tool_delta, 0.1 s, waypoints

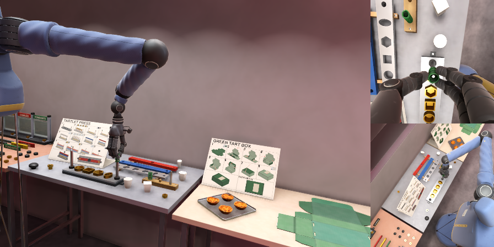R -346 452 1446, 3 100 -2, -37 -1 -93, 13, tips 0 -19 176, 15 17 178, -15 16 178. Base. Camera 1419, 1 17 99, 100 -7 0

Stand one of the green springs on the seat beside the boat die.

R499500546500500500488t500508497i500494498m500492497 B500500500
